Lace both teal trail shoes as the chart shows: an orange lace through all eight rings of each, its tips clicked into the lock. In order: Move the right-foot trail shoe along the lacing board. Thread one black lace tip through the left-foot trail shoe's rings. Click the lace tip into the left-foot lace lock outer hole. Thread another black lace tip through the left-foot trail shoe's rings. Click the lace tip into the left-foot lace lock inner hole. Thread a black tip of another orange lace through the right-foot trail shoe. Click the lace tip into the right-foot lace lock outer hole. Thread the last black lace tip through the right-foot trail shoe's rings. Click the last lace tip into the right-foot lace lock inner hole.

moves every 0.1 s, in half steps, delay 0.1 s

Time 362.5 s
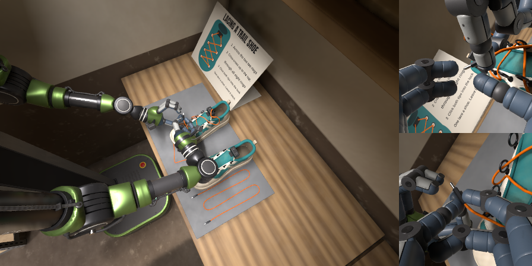C565 R484668341488540591578560484000t500490646i512505644m488479597e431622257 L481664349598482504518591461015t500517629i512485631m488485630e346619349

L486494509
hold
hold
hold
R505500497495500494500t500501499i500498500 L500502500487502504500
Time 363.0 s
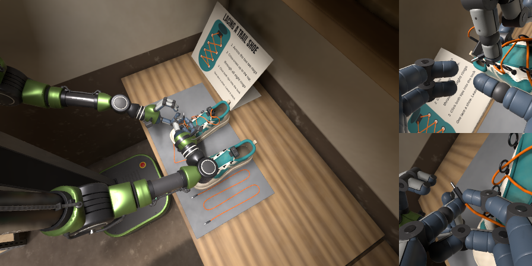C565 R484668341488540591578560484000t500492646i512506645m488479597e431622257 L479664351598482504518590461015t500517629i512485631m488485630e345619348

R513500494491500486500i500497499 L501504502471504509500
R519498493486500480500t500500499i500495499 L503506505460504515500
R521500492486500480500i500494498 L504508505458504518500
R521498492484500481500t500501498i500494497 L504508505458504518500
R521500492484500481500t500504498 L504508505458506518500
